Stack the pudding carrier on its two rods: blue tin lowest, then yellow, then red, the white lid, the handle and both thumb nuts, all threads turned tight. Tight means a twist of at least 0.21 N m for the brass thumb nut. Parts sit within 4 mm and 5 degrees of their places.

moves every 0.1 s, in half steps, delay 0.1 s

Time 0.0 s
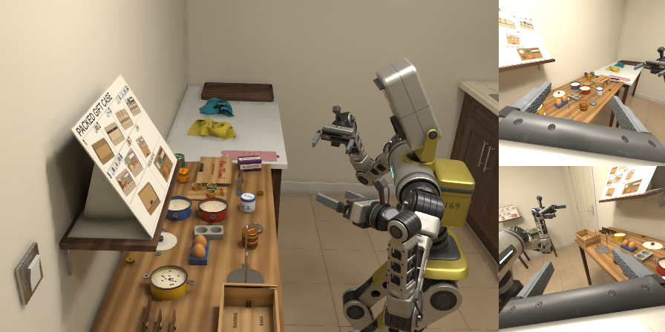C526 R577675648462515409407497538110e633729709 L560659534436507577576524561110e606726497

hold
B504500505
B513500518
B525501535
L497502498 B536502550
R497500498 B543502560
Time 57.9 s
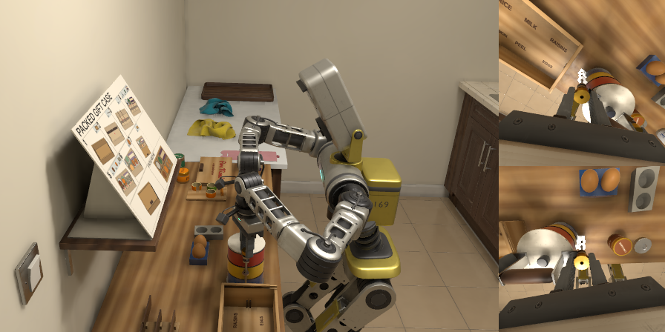C526 R504708570500600500502500600025e510656642 L504708535500600500480500598027e544670477

R500500500500612500500 L500500500500612500500
R500500500500612500500 L500500500500610500500e501500498
R500500500500610500500 L500500500500610500500
R500500500500610500500 L500500500500610500500
R500500500500586500500 L500500500502586501500
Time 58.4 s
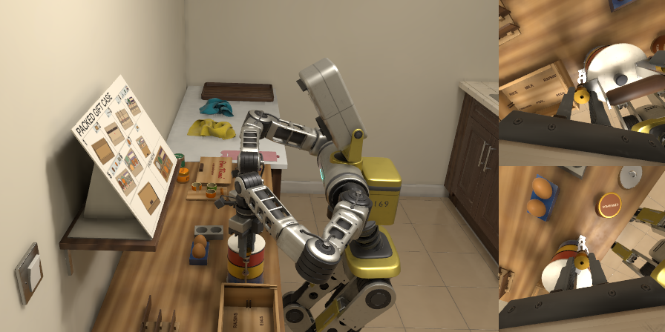C526 R504708570500600500582500557025e511652642 L504708535500600500567500574027e543670477

R500500500500542500500 L500500500500542500500
R500500500500488500510 L500500500500486500510
R500500500500434500505 L500500500500432500504
R500500500500404500500 L500500500500402500500e503494499
R500500500500396500500 L500500500500392500500
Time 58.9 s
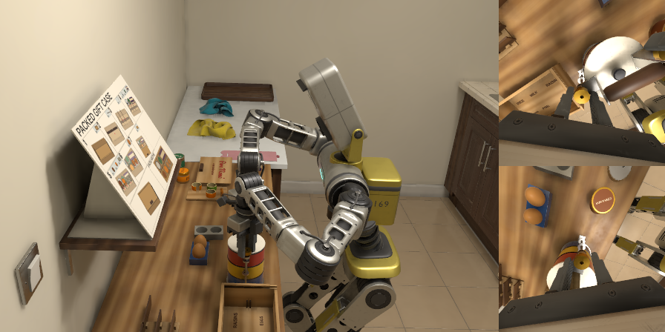C526 R504708570500600500580500560030e511651642 L504708535500600500564500577031e543671477

R500500500500396500500 L500500500500390500500
R500500500500394500500 L500500500500392500500
R500502500500394500500 L500500500500392500500e502490501
R500500500500396500500 L500500500500390500500
R500500500500396500500 L500500500500390500500
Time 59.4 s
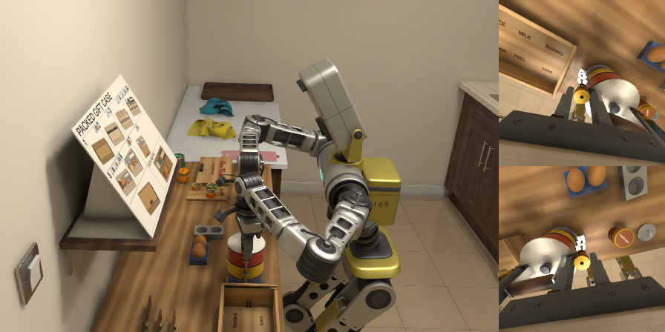C526 R504708570500600500484500599030e509657642 L504708535500600500457500590031e544669477

R500500500500394500500 L500500500500392500500
R500500500500394500500 L500500500500392500500
R500500500500396500500 L500500500500392500500
R500500500500420500500 L500500500501416498500
R500500500500460500500 L500500500501460498500
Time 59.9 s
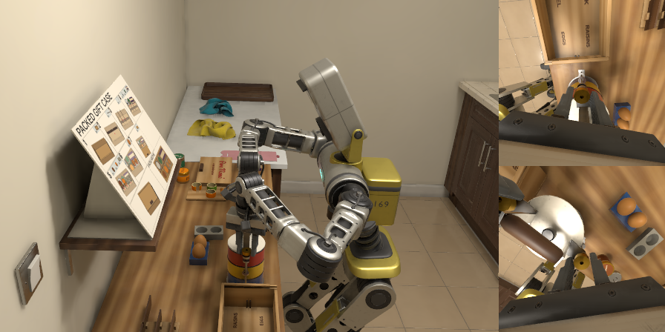C526 R504708570500600500412500547030e509660642 L504708535500600500402500518031e544669477

R500500500500514500490 L500500500500514500489
R500500500500566500500 L500500500500568500500e499496502
R500500500499596502500 L500500500500598500500
R500500500499604502500 L500500500500608500500
R500500500500604500500 L500500500500610500500
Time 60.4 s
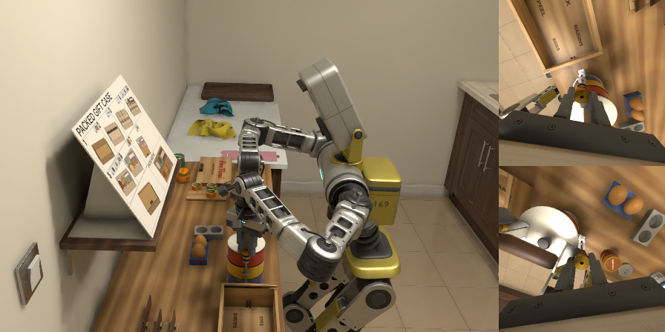C526 R504708570499600500443500582025e509659642 L504708535500600500421500562027e544669477

R500500500500606500500 L500500500500610500500
R500500500500606500500 L500500500500608500504e500498500
R500500500500604500500 L500500500500608500500
R500500500500604500500 L500500500502610501500
R500500500500606500500 L500500500502610501500
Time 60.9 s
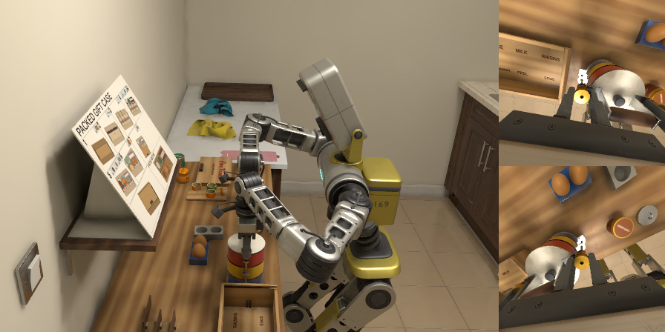C526 R504708570500600500546500589025e510654642 L504708535501600500523500597027e544670477

R500500500500606500500 L500500500500608500500
R500500500500606500500 L500500500500608500500
R500500500499582502500 L500500500502584501500e502496501
R500500500499538502500 L500500500500542500500
hold
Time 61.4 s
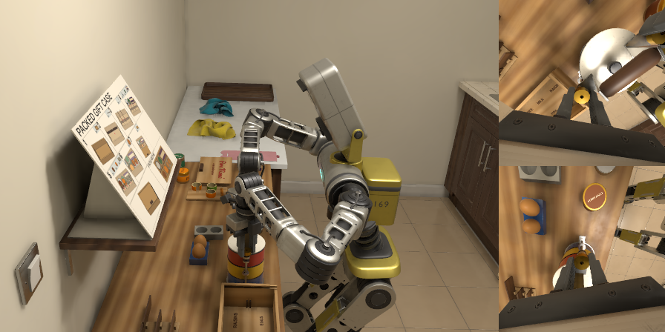C526 R504708570500600500595500532025e512650642 L504708535500600500585500553027e543671477

hold
R500500500500510500500 L500500500500510500500
R500500500500520500500 L500500500500518500500
R500500500500514500500 L500500500500514500500
R500500500500498500510 L500500500500498500510
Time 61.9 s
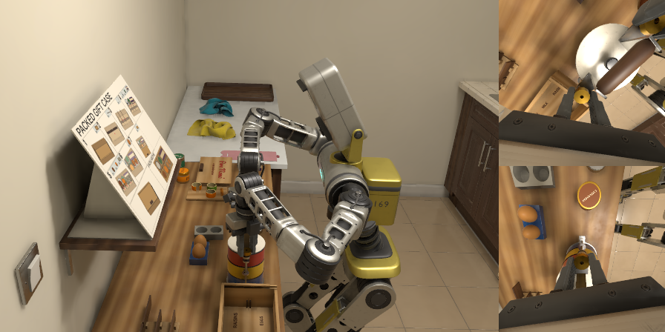C526 R504708570500600500597500523025e512649642 L504708535500600500590500544027e543671477

R500500500500456500505 L500500500500454500504
R500500500500414500500 L500500500500410500500
R499500502500396500500 L500500500500392500500
R500500500500394500500 L500500500500390500500
R500500500500392500500 L500500500500390500500
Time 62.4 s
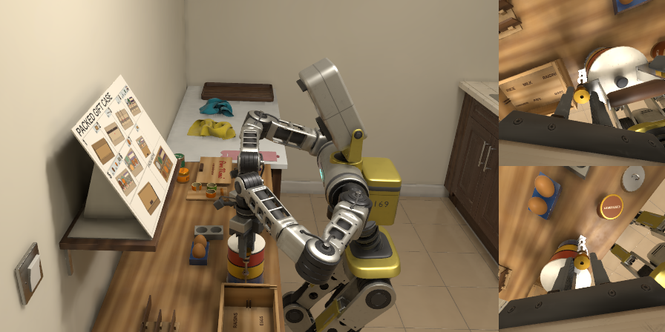C526 R504708570500600500558500582030e510653642 L504708535500600500536500593031e543671477

R500500500500392500500 L500500500500390500500e503494499
R500500500500394500500 L500500500500390500500
R500500500500394500500 L500500500500390500500
R500502500500392500500 L500500500500388500500
R500500500502392501500 L500500500498388499500e500494500
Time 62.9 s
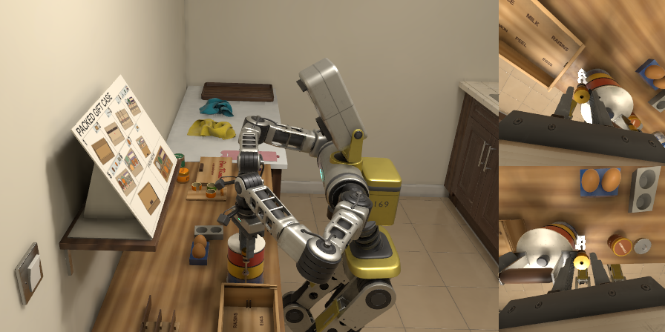C526 R504708570500600500471500596030e509657642 L504708535500600500446500584031e544670477

R501500498500392500500 L500500500498390499500
R500500500500400500500 L500500500500398500500
R499500502500438500500 L500500500500436500500
R500500500500486500490 L500500500500484500489
R500500500500542500500 L499500502500542500500
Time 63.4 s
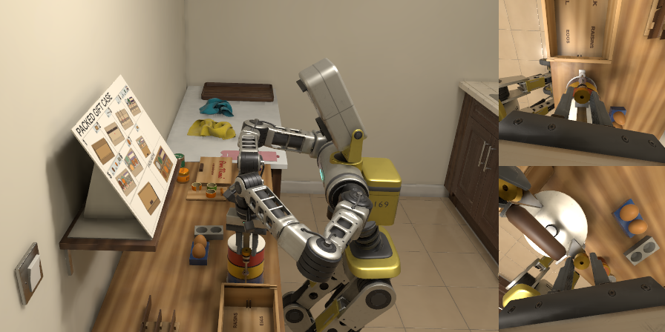C526 R504708570500600500412500547030e509660642 L504708535500600500402500519028e544669477

R500500500500586500500 L499500502500588500500e501498498
R500500500500604500500 L500500500502608501500
R500500500500608500500 L500500500502612501500
R500500500499608502500 L500500500500612500500
R500500500499608502500 L499500502500610500500
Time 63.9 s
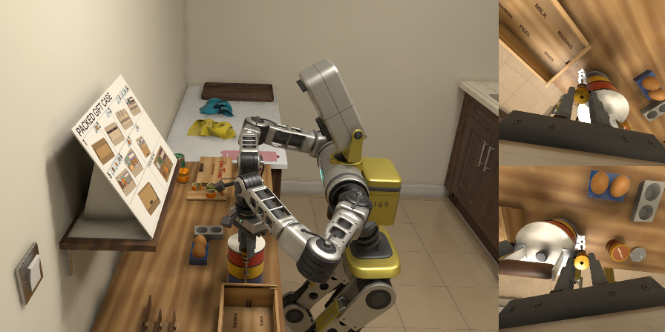C526 R504708570500600500475500597025e509657642 L504708535500600500450500587026e544670477

R500500500500606500500 L499500502500610500500e501498498
R500500500500606500500 L500500500500612500500
R500500500500608500500 L500500500502612501500
R500500500500608500500 L500500500502610501500
R499500502500608500500 L500500500500610500500
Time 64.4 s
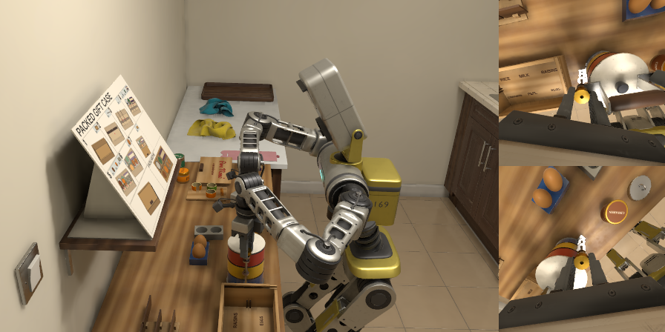C526 R504708570500600500569500572025e511653642 L504708535500600500550500587026e544670477

R499500502500600500500 L500500500500604500500
R499500502500562500500 L500500500500564500500
R499500502500514500510 L500500500500516500510
R499500502500458500505 L500500500500458500504e503492499
R500500500500414500500 L500500500500412500500
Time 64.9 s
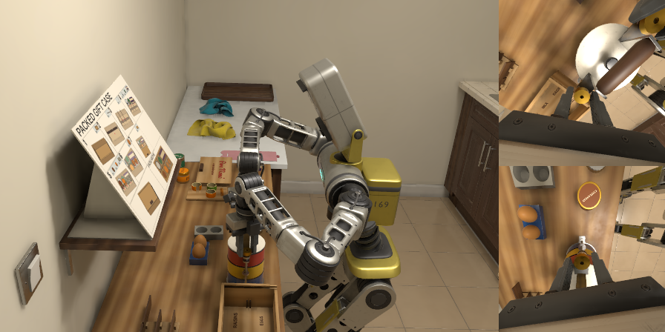C526 R504708570500600500593500536030e512650642 L504708535500600500583500556030e543671477

R501500498500396500500 L500500500500392500500
R501500498500394500500 L500500500500390500500
R500500500500394500500 L500500500500390500500
R500500500500392500500 L500500500500388500500
R500500500500392500500 L500500500500388500500e502490501
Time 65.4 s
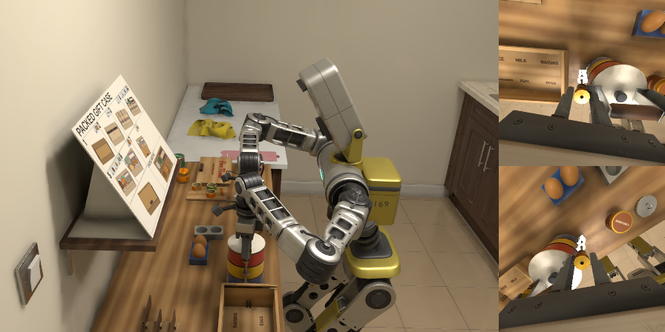C526 R504708570500600500530500595030e510654642 L504708535500600500505500600030e544671477

R500500500500392500500 L500500500500390500500
R500500500500392500500 L500500500500390500500
R500500500500394500500 L500500500501390498500
R500502500500394500500 L500500500501390498500
R500502500500400500500 L500500500500396500500
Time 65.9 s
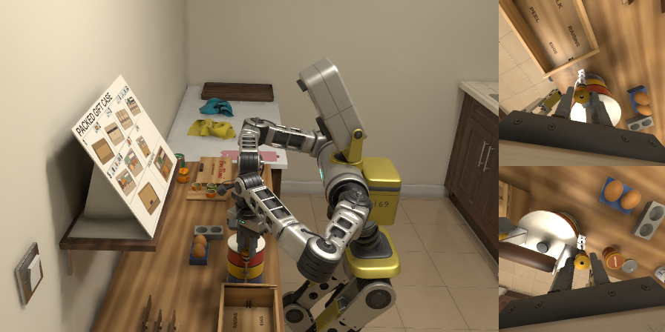C526 R504709570500600500428500569030e509659642 L504708535500600501411500546030e544669477

R500500500500438500500 L500500500498434499500
R500500500500478500500
L499500502500498500500
hold
R500500500500508500490 L500500500500508500490
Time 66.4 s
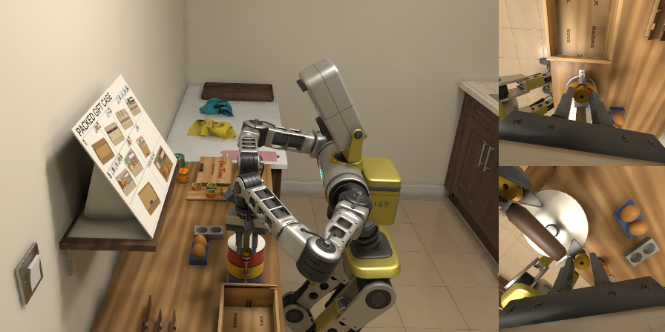C526 R504709570500600500411500546030e509660642 L504708535500600500402500518030e544669477

R500500500500546500500 L500500500500546500500e503492499
R500500500500586500500 L500500500500588500500
R500500500499604502500 L500500500500608500500
R500498500500606500500 L500500500500610500495
R500500500500606500500 L500500500502610501500
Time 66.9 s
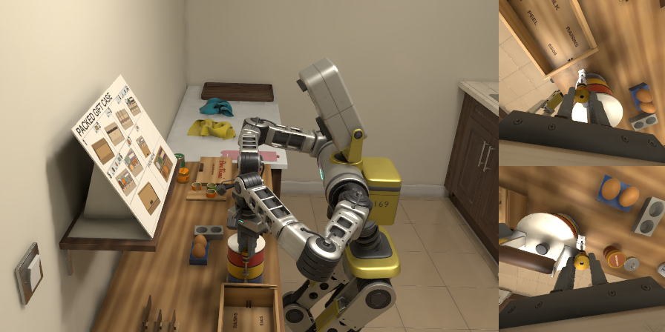C526 R504709570500600500456500590025e509658642 L504708535501600500433501574025e544669477

R500500500500608500500 L500500500502610501500
R500498500500608500500 L500500500502612501500
R500498500500608500500 L500500500502612501500e503500499
R500498500500608500500 L499500502502610501500
R500500500500608500500 L499500502500610500500
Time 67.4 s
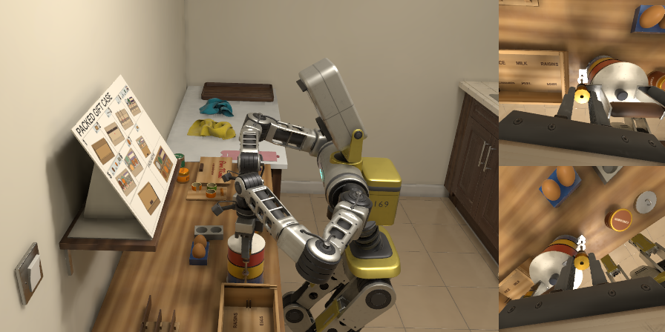C526 R504709570500600500553500585025e510654642 L504708535500600500531500595025e544670477

R500500500500606500500 L499500502500612500500
R500500500499600502500 L499500502502604501500
R500498500499562502500 L499500502503564499500
R500498500500514500510 L499500502501516498510
R500498500500458500505 L499500502500458500505e504492497
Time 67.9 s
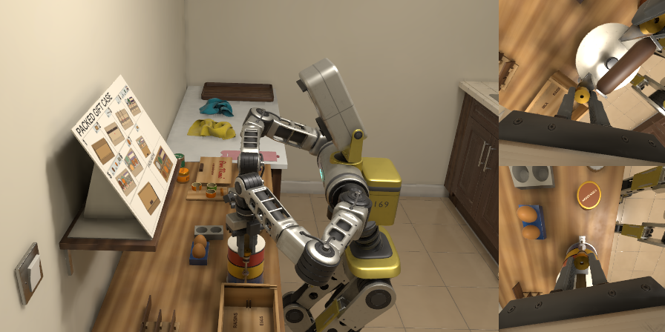C526 R504709570500600500597500524034e512650642 L504708535500600500589500545035e543672477

R500500500500414500500 L500500500500410500500
R499502502500394500500 L502500501500392500500
R499500502500392500500 L500500500500390500500
R500500500500392500500 L500500500500390500500
R500500500500392500500 L497500501500388500500
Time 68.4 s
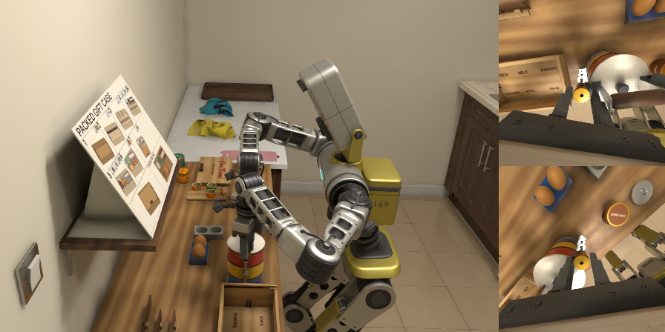C526 R504708570500600500548500588030e510653642 L504708535500600500526500597030e543671477

R500500500500392500500 L500500500500388500500e502490501
R500500500500390500500 L500500500500390500500
R500500500500390500500 L500500500500390500500
R500500500502400501500 L500502500501396498500
R500500500500438500500 L500500500500436500500
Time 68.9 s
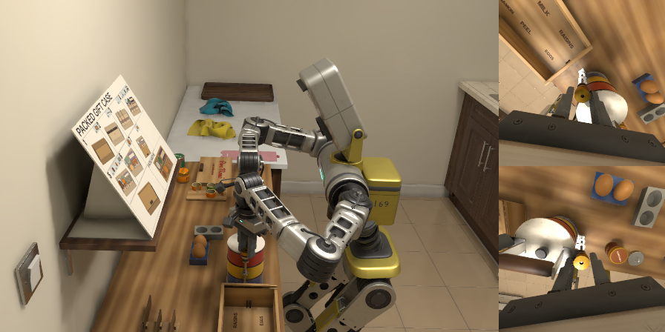C526 R504709570500600500450500587030e509658642 L504708535500600500430500571030e544669477

R500500500500484500490 L500500500500486500490
R500500500500542500500 L500500500500544500500
R500500500500588500500 L500500500500588500500
R500500500500606500500 L501500498500606500500e499500502
R500500500500608500493 L500500500500610500500
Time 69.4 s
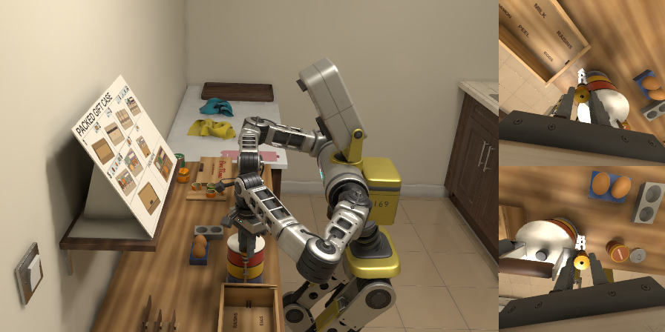C526 R504709570500600500473500596027e509657642 L504709535500600500450500587027e544670477

R500500500500608500504 L500500500500612500493
R500500500499608502500 L500500500500612500504
R500500500499610502500 L500500500500610500500
R500500500500610500500 L500500500500610500500e500498500
R500500500500608500500e503490499 L501500503502612501500
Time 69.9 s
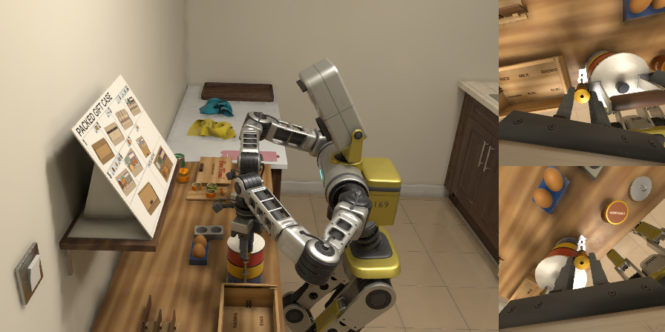C526 R504709570500600500569500573027e511653642 L504709535501600500550500587027e543671477

R500500500500600500500 L501500503502604501500
R500500500500564500500 L501500503500564500500
R500500500500516500510 L501500503500516500510
R500500500500458500504 L501500503500458500504
R500500500500412500500 L501500503500412500500
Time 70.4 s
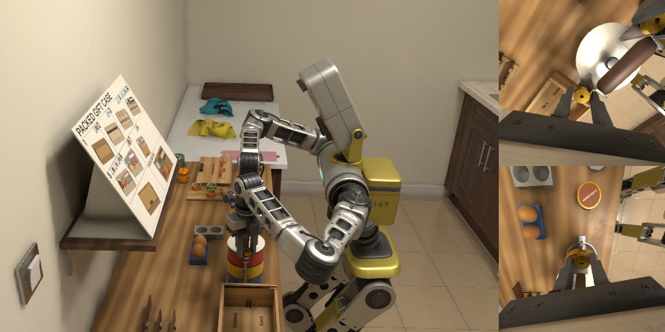C526 R504709570500600500596500528037e511651642 L504709535500600500587500549035e543671477

R500500500500394500500 L500500500500392500500
R499500502500392500500 L500500500500388500500
R502500501500392500500 L500500500500388500500e506490497
R500500500500392500500 L500500500500390500500
R500500500500392500500 L501500498500390500500
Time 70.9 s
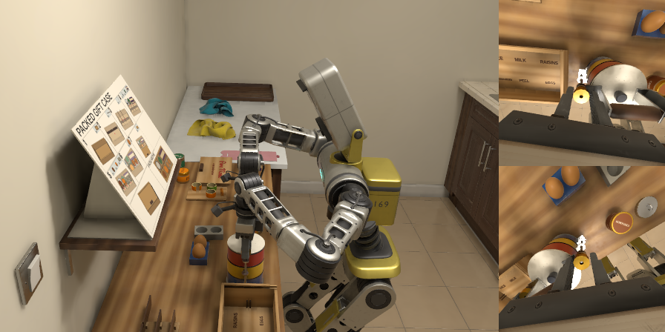C526 R504709570500600500529500596031e510655642 L504709535500600500505500600031e544670477

R500500500500392500500 L500500500500390500500
R500500500502390501500 L500500500500390500500
R500502500500398500500 L500500500498396499500
R500502500500438500500 L500500500498434499500
R500500500500478500500
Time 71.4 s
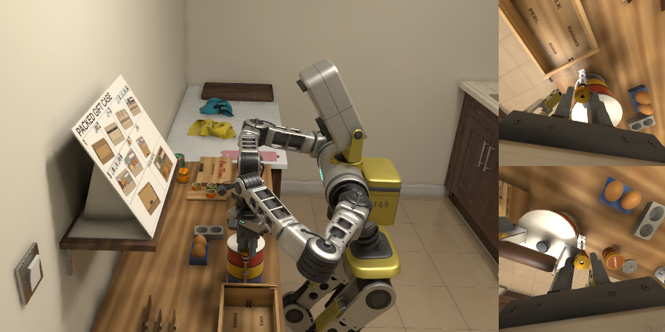C526 R504709570500600500436500577031e509660642 L504709535500600500418500557031e544669477

hold
hold
R500500500500546500489 L500500500500546500489
R500500500500592500500 L500500500502592501500e503498499
R500500500500608500500 L500500500502610501500
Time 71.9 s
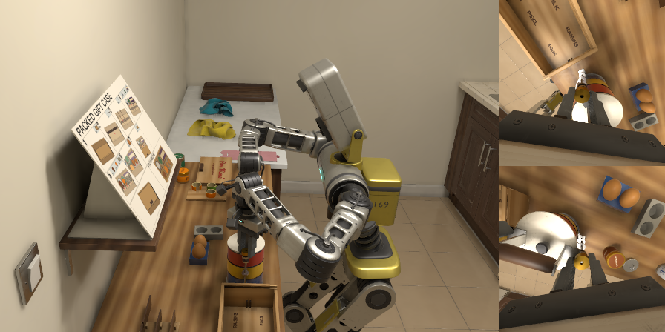C526 R504709570500600500454500589026e509659642 L504709535500600500433501574025e543670477

R500500500500608500500 L500500500500612500500
R500500500500608500500 L500500500500612500500
R500500500500610500500 L500500500502610501500
R500500500500610500500 L500500500502610501500
R500500500500608500500 L499500502500610500500e501500498
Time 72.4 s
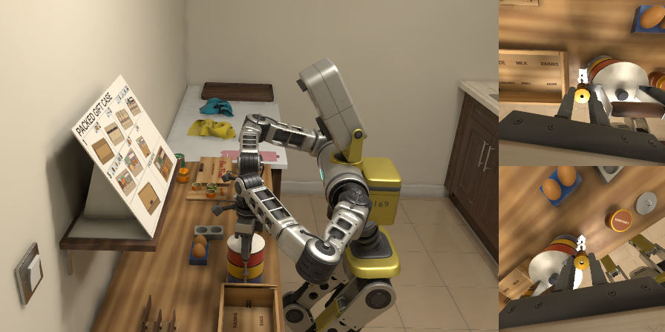C526 R504709570500600500553500585025e510655642 L504709535500600500531500595025e543671477

R500500500499608502500 L499500502500612500500
R499500502499602502500 L501500503502604501500
R500500500500562500500 L501500503501564498500
R502500501500514500510 L501500503501516498510
R502500501500458500505 L501500503500458500505
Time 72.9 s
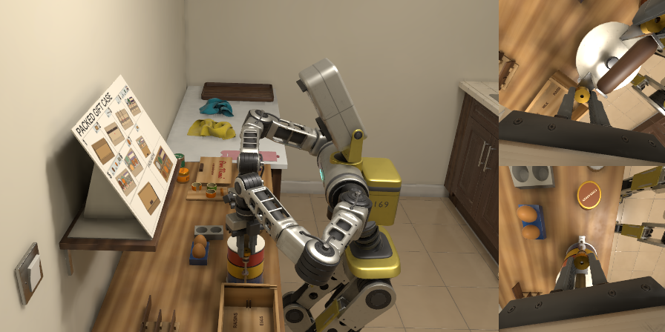C526 R504709570500600500597500523025e511651642 L504709535500600499590500544025e543671477

R499500502500412500500 L501500503502412501500
R497500501500394500500 L501500503502392501500e502494501
R500500500500392500500 L501500503500386500500
R500500500500390500500 L500500500500388500500
R500500500500390500500 L500502500500390500500
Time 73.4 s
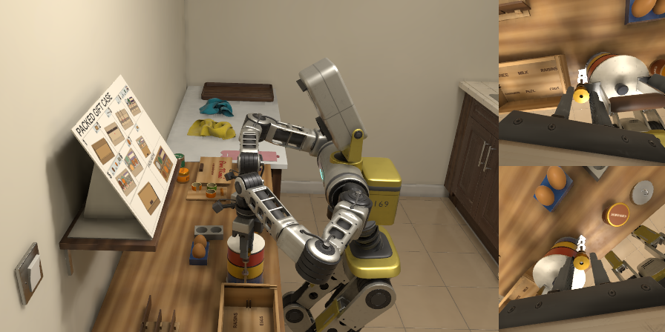C526 R504709570500600500547500588030e510654642 L504709535500600500526500597030e543671477

R500500500500390500500 L500500500500388500500e503492499
R500500500500390500500 L500500500500388500500
R500500500500390500500 L500500500500390500500
R501500498500398500500 L500500500500398500500
R500500500500438500500 L500500500500436500500
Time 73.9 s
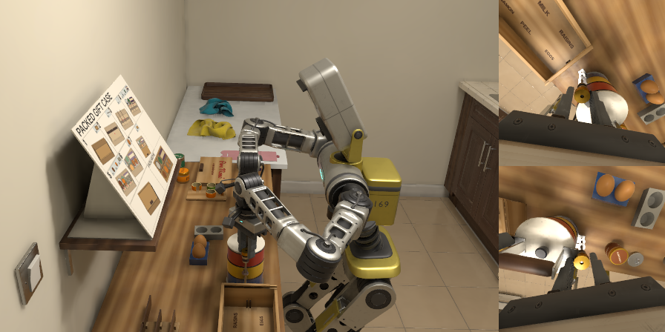C526 R504709570500600500448500586030e509659642 L504709535500600500430500571030e544670477

R500500500500486500490 L500500500500484500490
R500500500500542500500 L500500500500542500500
R500500500500588500500 L500500500500588500500e499498502
R500500500500606500500 L500500500500608500500
R500500500500610500500 L500500500500612500500
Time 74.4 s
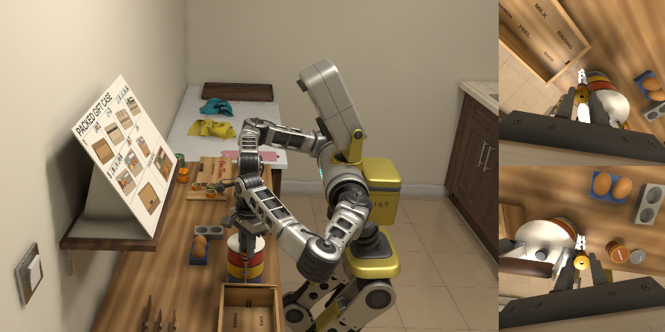C526 R504709570500600500482500598027e509658642 L504709535500600500459500591025e544670477

R500500500500610500500 L500500500500612500500
R500500500500610500500 L500500500500610500500
R500500500500610500500 L499500502500610500500e500496500
R500500500500610500500 L499500502500612500500
R500500500500610500500 L499500502500612500500
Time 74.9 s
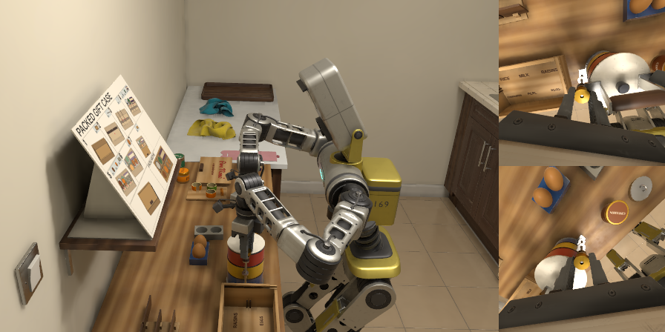C526 R504709570500600500568500573027e510654642 L504709535500600500550500587025e544670477

R502500501500602500500 L501500503500604500500
R502500501500562500500 L501500503500564500500
R502500501500514500510 L501500503500516500510
R502500501500458500504 L501500503500458500505
R499500502500412500500 L499500502500412500500
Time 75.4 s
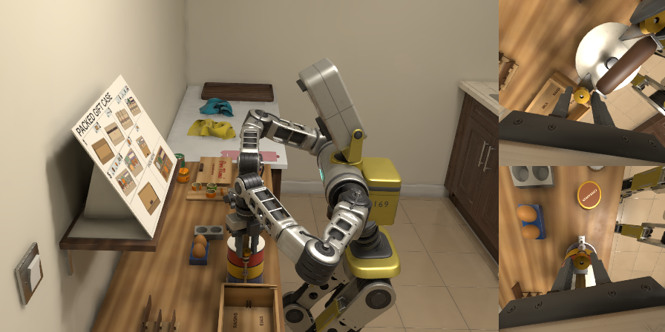C526 R504709570500600500593500536031e511651642 L504709535500600500583500556030e543671477

R497500501500394500500 L500500500500392500500
R500500500500392500500 L500500500500388500500e503492499
R500500500500390500500 L500500500500388500500
R500500500500390500500 L501500498500390500500
R500500500500390500500 L501500498500390500500
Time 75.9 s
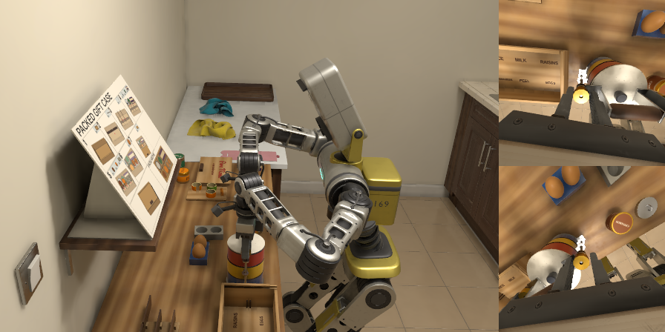C526 R504709570500600500518500598031e509656642 L504709535500600500495500600030e544670477

R501500498499390502500 L500500500500390500500
R500500500500390500500 L500500500500388500500e502492501
R500500500500398500500 L500500500500396500500
R500500500500436500500 L500500500500436500500
L500500500500478500500
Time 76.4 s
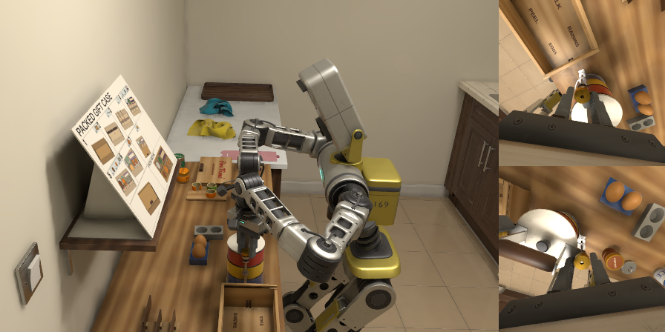C526 R504709570500600500434500575031e509660642 L504709535500600500418500558030e544669477

hold
hold
R500500500500546500489 L500500500500546500490
R500500500500592500500 L500500500500594500500
R500500500500608500500 L500500500500610500500
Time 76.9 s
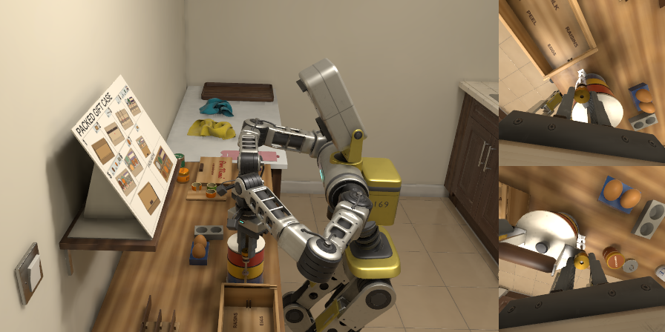C526 R504709570500600500453500588025e509659642 L504709535500600500433500574027e544669477

R500500500500610500500 L500500500500610500500e500500500
R500500500500610500500 L499500502500610500493
R499500502500610500500 L499500502500612500504
R499500502500610500500 L499500502500612500500
R499500502500610500500 L499500502500610500500
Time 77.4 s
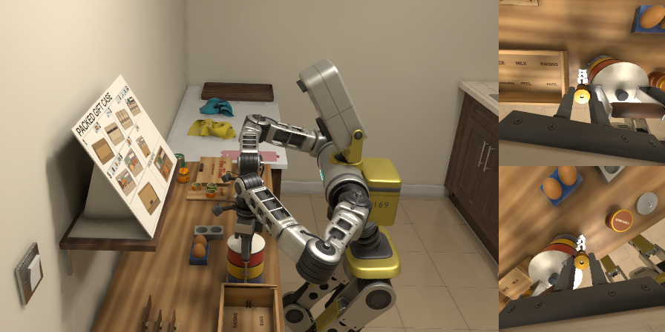C526 R504709570500600500552500586025e510655642 L504709535500600500531500595027e544670477

R499500502500610500500 L501500503500610500500e501500498
R501500503500602500500 L501500503500604500500
R501500503500564500500 L501500503500566500500
R501500503500516500510 L501500503500516500510
R501500503500458500505 L501500503500456500504
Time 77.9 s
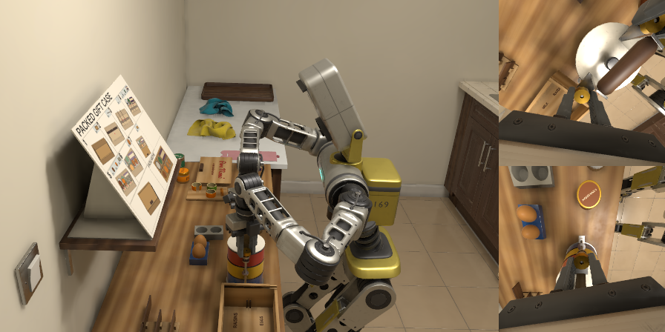C526 R504709570500600500597500523025e511651642 L504709535500600500590500544027e543671477

R501500503502414501500 L502500501500410500500
R500500500500396500500 L500500500500392500500
R501500498500392500500 L500500500500390500500e503490499
R500500500500392500500 L500500500500390500500
R500500500500394500500 L501500498500390500500
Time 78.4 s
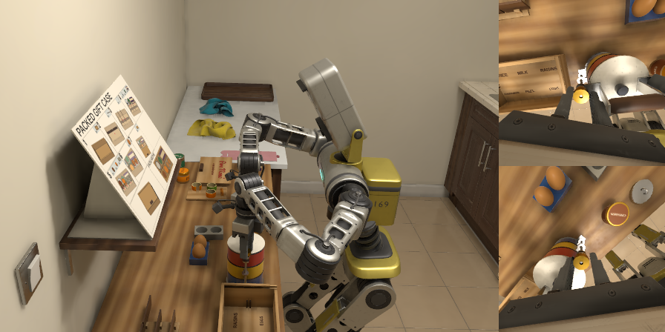C526 R504709570500600500549500587030e510654642 L504709535500600500526500597031e543670477

R498500499500394500500 L500500500500390500500
R500500500500394500500 L500500500500390500500
R500500500500392500500 L500500500500388500500
R500500500500400500500 L500500500500396500500
R500500500500438500500 L500500500500436500500
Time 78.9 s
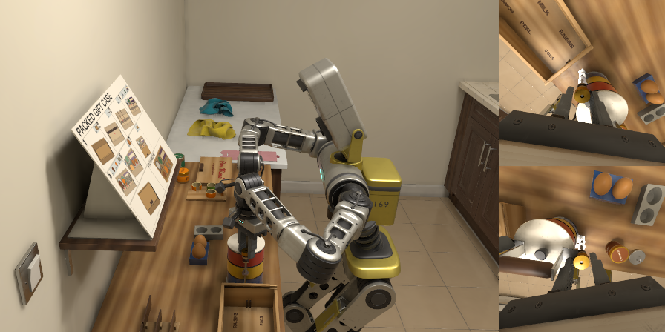C526 R504709570500600500453500588030e509658642 L504709535500600500429500571031e544670477

R500500500500486500490 L500500500500486500489e502490501
R500500500500542500500 L500500500500544500500
R500500500500586500500 L500500500500588500500
R500500500500604500500 L500500500500606500500
R500500500500606500500 L500500500500610500500
